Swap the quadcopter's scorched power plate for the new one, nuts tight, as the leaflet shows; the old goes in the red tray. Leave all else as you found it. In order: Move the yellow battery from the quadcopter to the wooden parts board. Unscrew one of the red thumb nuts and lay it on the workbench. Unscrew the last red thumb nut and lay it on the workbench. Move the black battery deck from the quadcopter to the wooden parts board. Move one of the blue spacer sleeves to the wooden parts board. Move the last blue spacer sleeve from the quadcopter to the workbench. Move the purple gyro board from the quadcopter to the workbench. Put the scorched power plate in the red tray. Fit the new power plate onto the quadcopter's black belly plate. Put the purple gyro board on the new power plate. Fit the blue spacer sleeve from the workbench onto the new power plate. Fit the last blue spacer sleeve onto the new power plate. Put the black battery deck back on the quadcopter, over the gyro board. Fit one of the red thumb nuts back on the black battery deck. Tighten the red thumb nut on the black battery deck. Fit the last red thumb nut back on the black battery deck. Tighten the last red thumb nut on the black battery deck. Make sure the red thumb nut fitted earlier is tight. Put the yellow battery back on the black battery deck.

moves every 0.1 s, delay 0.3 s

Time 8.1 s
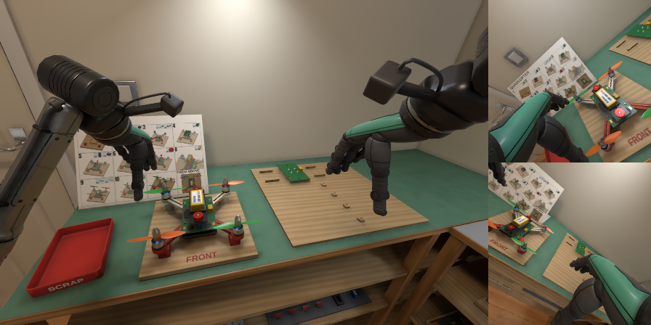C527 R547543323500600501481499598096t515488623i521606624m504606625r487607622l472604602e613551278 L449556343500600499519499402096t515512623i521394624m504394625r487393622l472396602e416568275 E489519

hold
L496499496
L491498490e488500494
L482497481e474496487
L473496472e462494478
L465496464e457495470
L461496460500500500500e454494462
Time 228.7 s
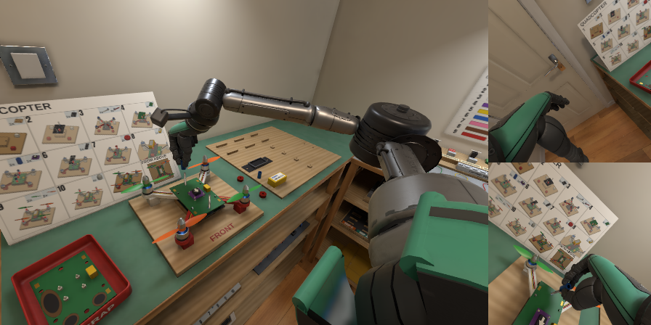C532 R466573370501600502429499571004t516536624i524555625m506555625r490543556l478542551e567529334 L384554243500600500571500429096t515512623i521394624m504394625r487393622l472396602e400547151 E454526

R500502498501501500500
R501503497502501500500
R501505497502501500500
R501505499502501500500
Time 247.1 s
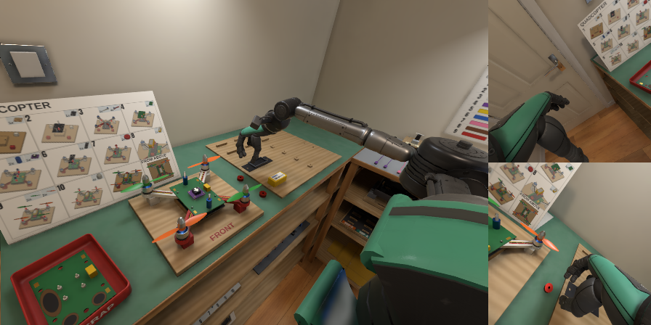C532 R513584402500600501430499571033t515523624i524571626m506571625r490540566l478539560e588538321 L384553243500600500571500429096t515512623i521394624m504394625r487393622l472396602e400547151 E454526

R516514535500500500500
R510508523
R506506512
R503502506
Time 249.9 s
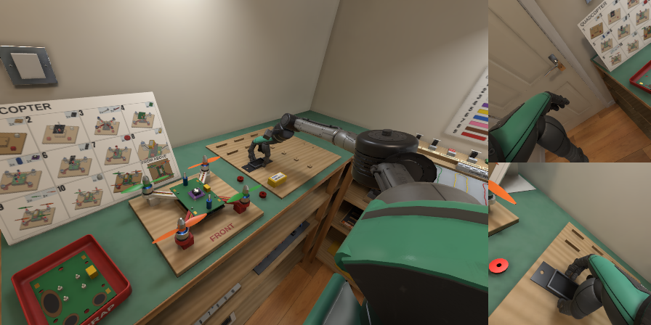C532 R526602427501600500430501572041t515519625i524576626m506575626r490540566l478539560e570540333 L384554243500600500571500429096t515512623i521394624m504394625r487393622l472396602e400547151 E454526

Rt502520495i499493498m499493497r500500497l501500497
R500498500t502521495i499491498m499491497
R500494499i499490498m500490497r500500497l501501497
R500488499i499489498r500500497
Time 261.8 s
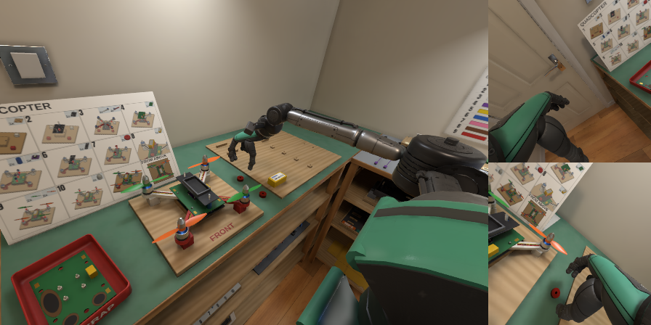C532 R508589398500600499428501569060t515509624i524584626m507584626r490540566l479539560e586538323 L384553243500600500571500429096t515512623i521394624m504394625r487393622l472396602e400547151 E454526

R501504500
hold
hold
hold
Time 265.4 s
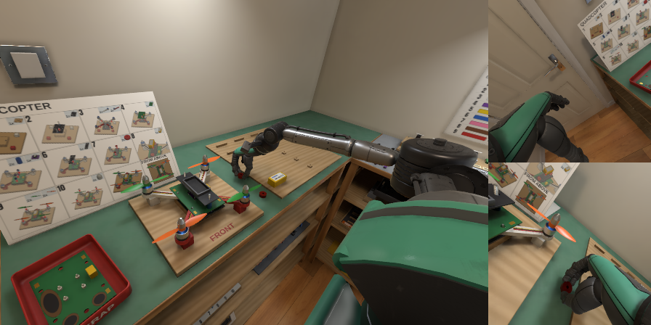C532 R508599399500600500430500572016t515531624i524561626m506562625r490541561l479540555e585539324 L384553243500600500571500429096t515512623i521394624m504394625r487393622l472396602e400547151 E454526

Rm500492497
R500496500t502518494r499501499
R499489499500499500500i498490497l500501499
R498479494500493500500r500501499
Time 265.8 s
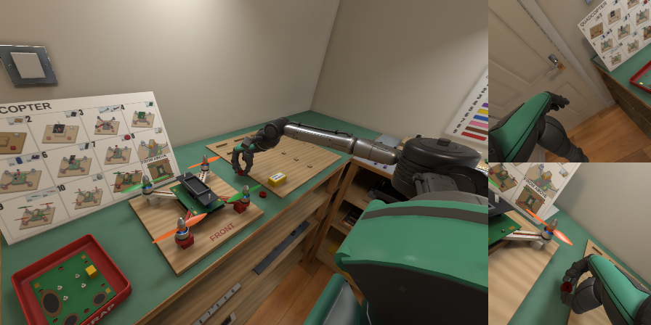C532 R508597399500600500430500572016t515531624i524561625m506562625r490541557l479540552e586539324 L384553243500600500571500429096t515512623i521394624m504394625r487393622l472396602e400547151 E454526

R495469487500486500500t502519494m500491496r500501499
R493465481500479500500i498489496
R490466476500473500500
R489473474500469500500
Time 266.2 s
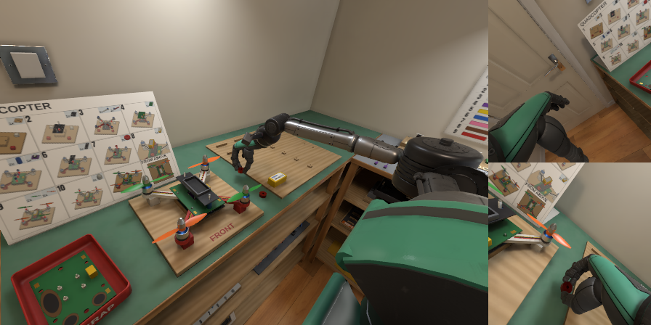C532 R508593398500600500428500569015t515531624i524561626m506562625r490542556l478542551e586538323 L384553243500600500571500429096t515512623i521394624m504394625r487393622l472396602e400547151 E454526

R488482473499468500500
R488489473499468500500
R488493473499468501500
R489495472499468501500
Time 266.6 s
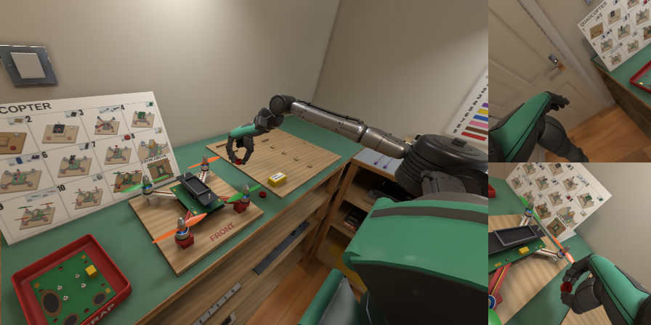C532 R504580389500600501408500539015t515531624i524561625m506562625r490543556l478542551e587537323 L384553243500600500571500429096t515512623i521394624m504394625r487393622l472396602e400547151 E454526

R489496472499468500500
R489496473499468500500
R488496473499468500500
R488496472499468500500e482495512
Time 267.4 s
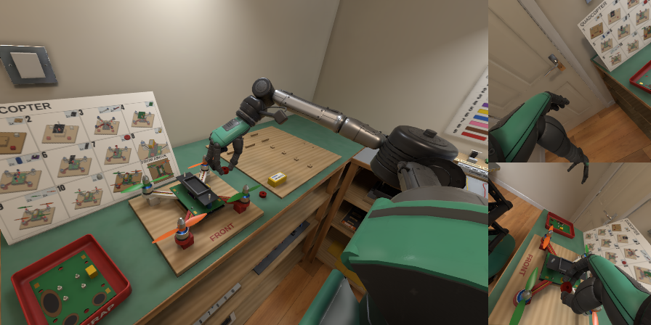C532 R494574366500600501414500449015t515531624i524561625m506562625r490543556l478542551e577536329 L384553243500600500571500429096t515512623i521394624m504394625r487393622l472396602e400547151 E454526

R490499477499473500500
R493502483499480500500
R497506490500489500500
R499507495500495500500
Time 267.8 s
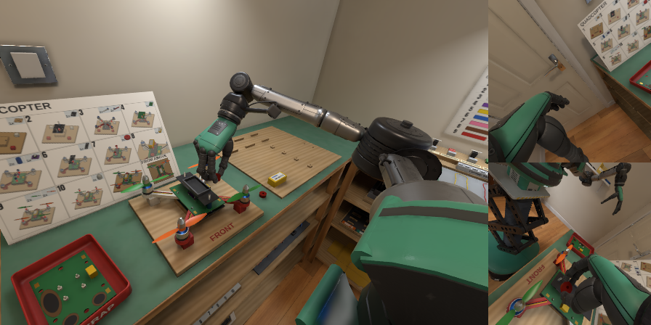C532 R490572354500600501445501416015t515531624i525561625m506562625r490543556l478542551e569535333 L384553243500600500571500429096t515512623i521394624m504394625r487393622l472396602e400547151 E454526

R500506498
R500503499499499500500
hold
R499500500
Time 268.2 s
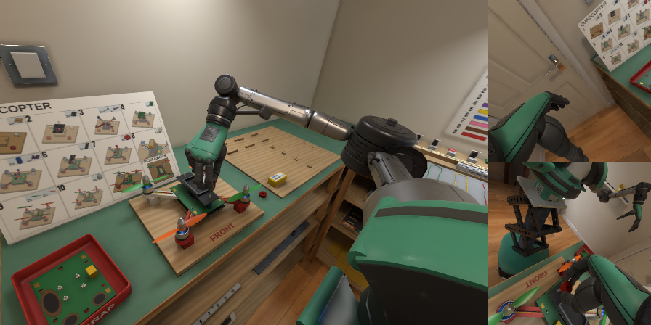C532 R488574349500600501463500407015t515531624i525561625m506562625r490543556l478542551e565535335 L384553243500600500570500429096t515512623i521394624m504394625r487393622l472396602e400547151 E454526

hold
R500500500
Rt503520494i497489496
hold
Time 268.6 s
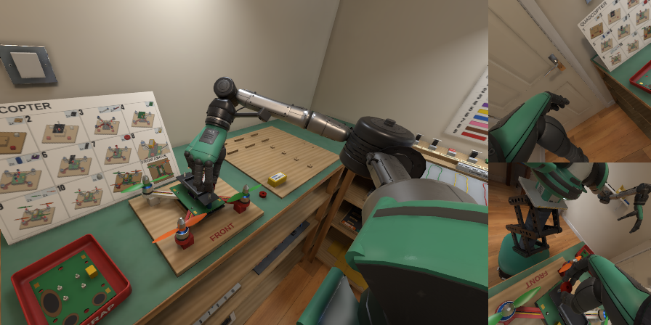C532 R487575349500600500464500407015t515531624i525561625m506562625r490543556l478542551e565536335 L384553243500600500571500429096t515512623i521394624m504394625r487393622l472396602e400547151 E454526

hold
R501502500
R502504500501499500500
R502505500
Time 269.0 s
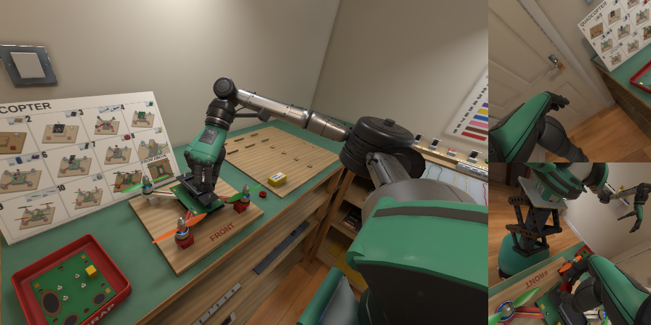C532 R487575349500600500464500407015t515531624i524561625m506562625r490543556l478542551e565536335 L384553243500600500571500429096t515512623i521394624m504394625r487393622l472396602e400547151 E454526

R502504500
R500504500
R498504499
R497504499
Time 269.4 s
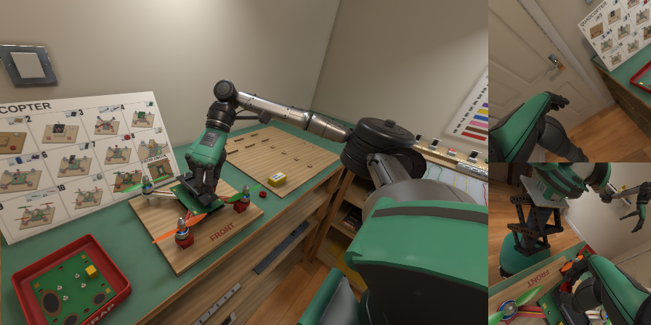C532 R488577349500600501465501406015t515531624i524561625m506562625r490543556l478542551e565536335 L384553243500600500571500429096t515512623i521394624m504394625r487393622l472396602e400547151 E454526

R498504499
R499503499
R500503500
R501503500
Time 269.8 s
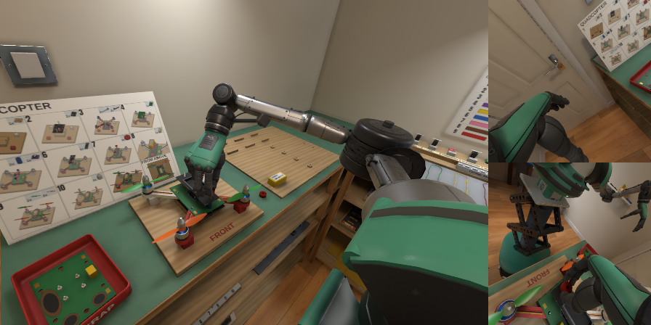C532 R487579349500600501465500406015t515531624i524561625m506562625r490543556l478542551e565536335 L384553243500600500571500429096t515512623i521394624m504394625r487393622l472396602e400547151 E454526

R501502500
Rt502520493m500492497
R500500500
hold
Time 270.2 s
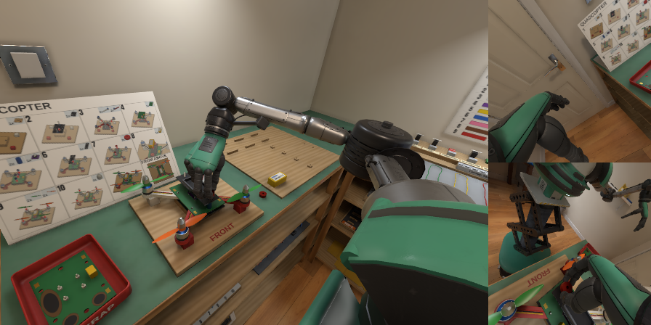C532 R487580349500600501465500406015t515531624i524561625m506562625r490543556l478542551e565537335 L384553243500600500571500429096t515512623i521394624m504394625r487393622l472396602e400547151 E454526

hold
R500501500
R500503500
R500503500
R500502500500501499500
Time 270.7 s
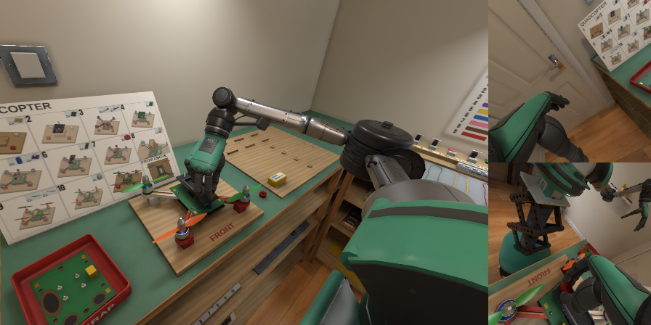C532 R487581349500600501465500406015t515531624i524561625m507562625r490543556l478542551e565537335 L384553243500600500571500429096t515512623i521394624m504394625r487393622l472396602e400547151 E454526

R500501500500507499500
R500501500500514500500
R500501500500524500500
R500501500500534500500
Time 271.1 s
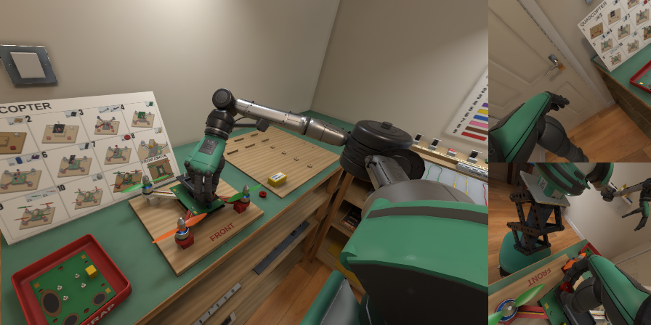C532 R487581349500600501464501407015t515531624i524561625m507562625r490543556l478542551e565537335 L384553243500600500571500429096t515512623i521394624m504394625r487393622l472396602e400547151 E454526

R500501500501544500500
R500501500501550500500
R500501500501553500500
R500501500500554501500
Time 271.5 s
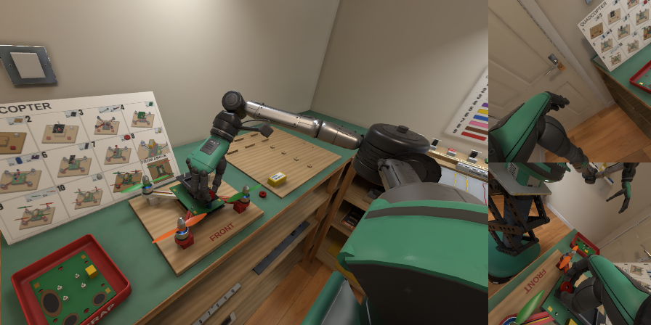C532 R487582349501600500436501423015t515531624i524561625m507562625r490543556l478542551e573537332 L384553243500600500570500429096t515512623i521394624m504394625r487393622l472396602e400547151 E454526

R500501500500552501500
R500501500501550500500
R500502501501549500500
R500502501501549500500
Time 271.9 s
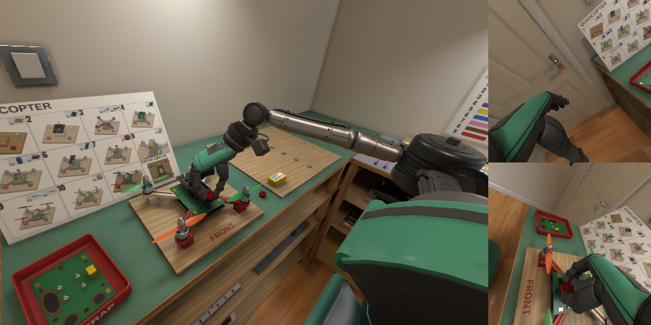C532 R487582349501600500401501488015t515531624i524561625m507562625r490543556l478542551e587537323 L384553243500600500571500429096t515512623i521394624m504394625r487393622l472396602e400547151 E454526

R500502501501551500500
R500502501500553500500
R500502502500554500500e466500526
R500502502500554499500
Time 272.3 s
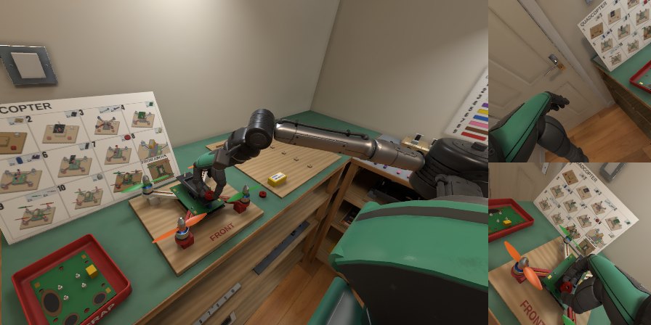C532 R487582349500600500417500556015t515531624i524561625m507562625r490543556l478542551e591537320 L384553243500600500571500429096t515512623i521394624m504394625r487393622l472396602e400547151 E454526

R500501502501554498500e449496529
R500502502500554498500
R500501502500550498500
R500502501500542498500e459488512
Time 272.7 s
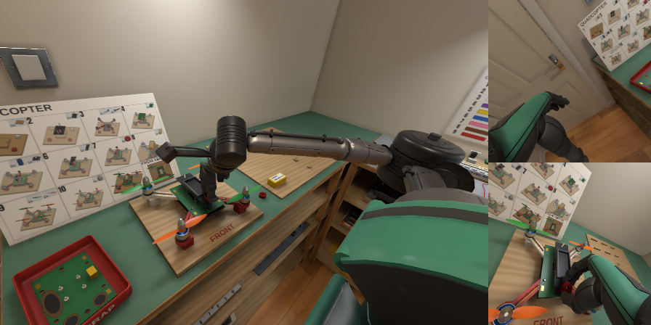C532 R486582350499600500479500598016t514531624i524560625m507562625r490543556l478542551e578538329 L383554243500600500571500429096t515512623i521394624m504394625r487393622l472396602e400547151 E454526

R500502500500537499500e468474507
R501501500500536499500t506521493e470466503
R501501501500537498500e471470501
R500501501500533498500e476477499 Le501497497
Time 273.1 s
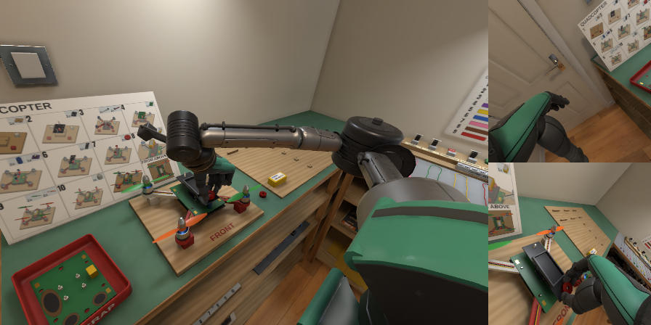C532 R487582350499600500548500588015t513530624i524560625m507562625r490543556l478542551e559535337 L384553243500600500571500429096t515512623i521394624m504394625r487393622l472396602e400547151 E454526

R500501501500525499500e482487499
R500501501499515500500
R500501501499507500500
hold
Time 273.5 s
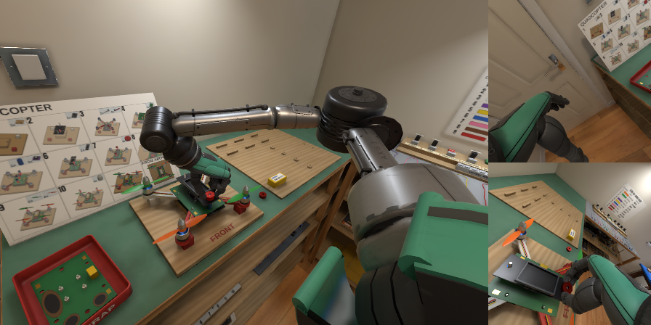C532 R487582350500600501585499553015t514531624i524560625m507562625r490543556l478542551e548523337 L383554243500600500571500429096t515512623i521394624m504394625r487393622l472396602e400547151 E454526

hold
R500499500501496498500t504516495i498492497m499494498e496492498
R499497499502492495500t501505499i499497499m500498499
R499495499502490494500t500499500i500501500m500501500e493487497
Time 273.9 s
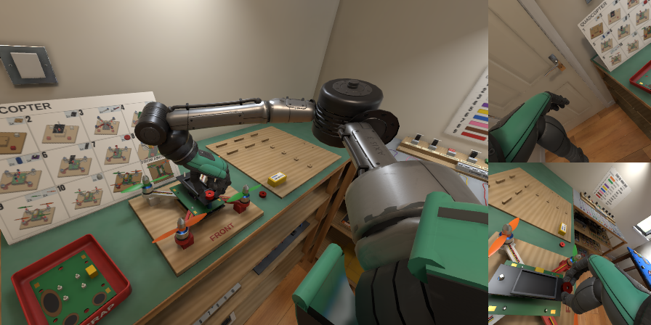C532 R487581350500600501591500541015t514531624i524560625m507562625r490543556l478542551e546522337 L384553243500600500571500429096t515512623i521394624m504394625r487393622l472396602e400547151 E454526

R499494499502487495500m501501500e498488497
R500495499502472498500t499498500i500501500m500501500e513492497
R501499498501455499500t499498500i500503500m500502500e531500497
R502499499500446500500t500495500i500507500m500505500r500500503l500499503
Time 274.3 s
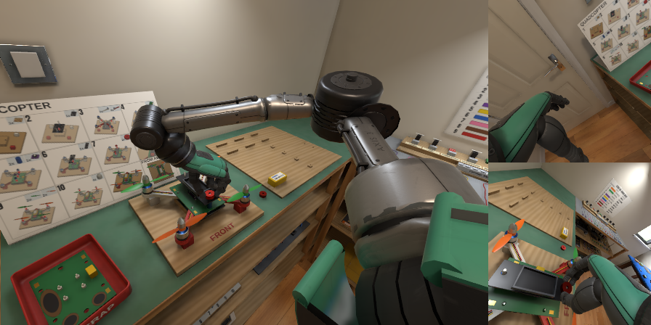C532 R487581349505600503587494549018t515530624i524562625m506564625r490543556l478542551e544518336 L384553243500600500570500429096t515512623i521394624m504394625r487393622l472396602e400547151 E454526

R503500499500445500500r500499504
R502500499500445501500t501497500m500503500r500498507l501498506
R501500499500444501500t501499500i500502500l500499504
R501500500500444501500r500500503l500500503
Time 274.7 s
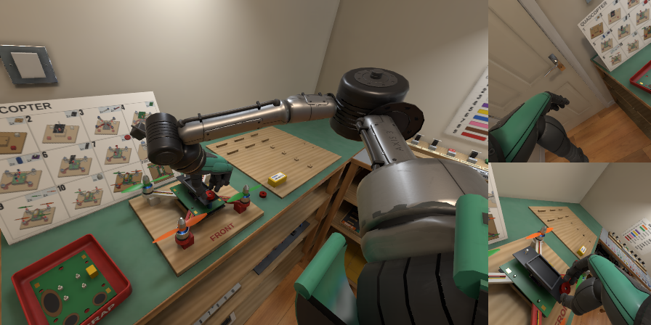C532 R487580349505600508547491588023t514527624i524564625m507566625r490543557l478541551e555518335 L384553243500600500571500429096t515512623i521394624m504394625r487393622l472396602e400547151 E454526

R502499501500445501500r500500502l500500502
R503499501500448501500r500500502
R502500501500451501500
R501500502499452501500r500500502l501500501
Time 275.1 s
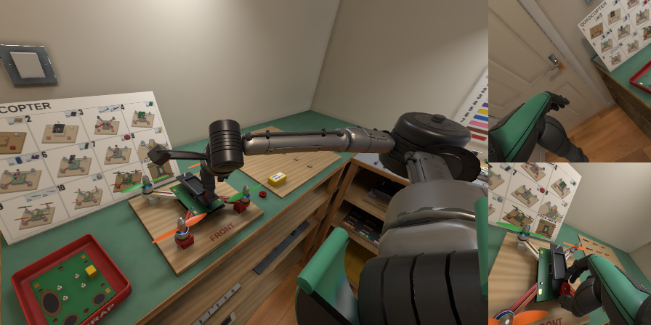C532 R487580349498600508468492594030t515524624i524569625m507569625r490541563l478540557e582532326 L384553243500600500570500429096t515512623i521394624m504394625r487393622l472396602e400547151 E454526

R501500502499452501500
R501499502499451502500
R500499502499450502500
R500499502498450501500l500499501
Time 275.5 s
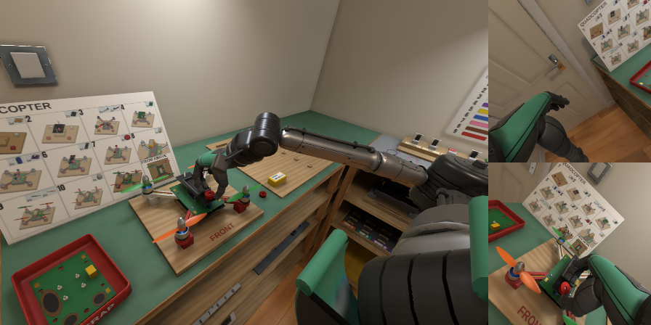C532 R487580349494600505413493548030t515524624i524569625m507569625r490541565l478540558e593543316 L384553243500600500571500429096t515512623i521394624m504394625r487393622l472396602e400547151 E454526

R499500501498448500500
R499499501499445500500
R498499501498444500500
R498500501498449500500
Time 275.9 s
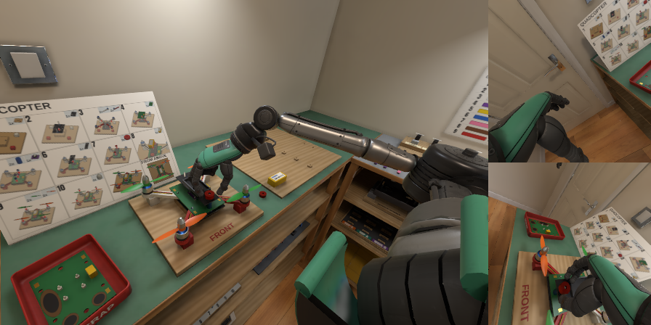C532 R487580349493600500403493479030t515524624i524569625m507569625r490541566l479539559e589539321 L384553243500600500571500429096t515512623i521394624m504394625r487393622l472396602e400547151 E454526

R498503500498462500500
R499505499499477500500
R500503499499489500500
hold
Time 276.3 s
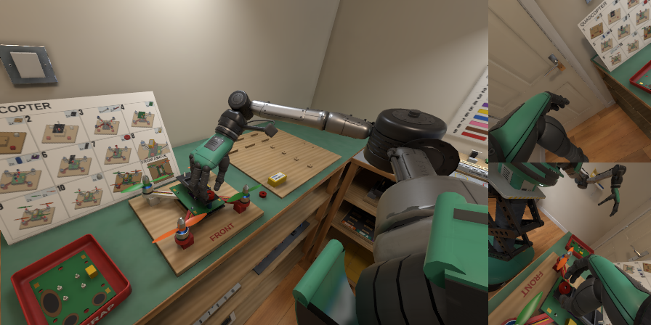C532 R487580350496600494446493416030t515524624i524569625m507569625r490541566l479539560e570529332 L384553243500600500571500429096t515512623i521394624m504394625r487393622l472396602e400547151 E454526

hold
hold
Rt500504500i500497500m500496500
Rt500505500i500491500m500495500
